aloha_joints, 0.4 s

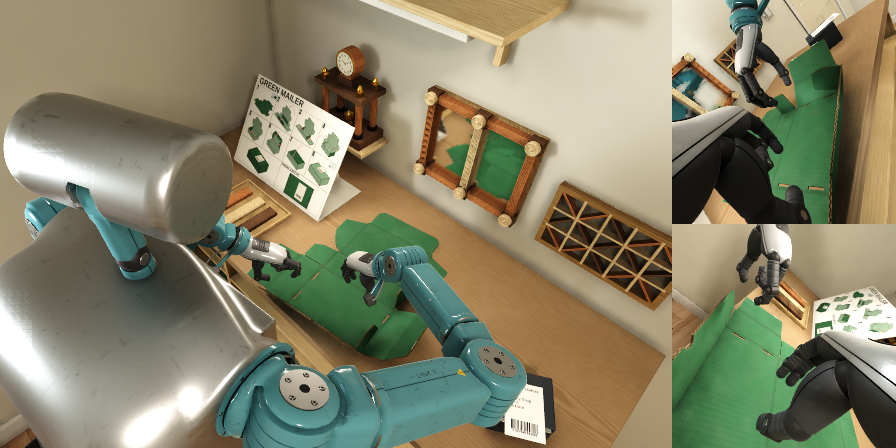R joints 66 32 -87 93 81 -42 -21, 441 -33 116, 1 5 -100, 23 97 5, 47, tips 15 16 124, 21 78 126, 4 79 125. L joints -4 33 -21 127 39 -59 -13, 348 132 102, 13 -14 -98, -66 73 -19, 30, tips 16 -16 108, 15 -80 115, 6 -43 74. Torso joints 443. Base. Camera -79 -398 1000, 53 44 -73, 64 -77 0
[-0.063, 0.572, -0.366, 2.219, 0.675, -1.026, -0.230, 0.31, 0.016, -0.016, 0.108, 0.015, -0.080, 0.115, 0.006, -0.043, 0.074, 1.152, 0.561, -1.516, 1.624, 1.406, -0.738, -0.373, 0.49, 0.015, 0.016, 0.124, 0.021, 0.078, 0.126, 0.004, 0.079, 0.125, 0.443, 0.000, 0.000, 0.000]

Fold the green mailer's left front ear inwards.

[-0.215, 0.600, -0.326, 2.259, 0.639, -0.905, -0.237, 0.31, 0.016, -0.016, 0.107, 0.016, -0.078, 0.107, 0.006, -0.043, 0.075, 1.113, 0.498, -1.534, 1.538, 1.367, -0.710, -0.375, 0.35, 0.015, 0.027, 0.123, 0.021, 0.070, 0.125, 0.004, 0.074, 0.124, 0.443, 0.000, 0.000, 0.000]
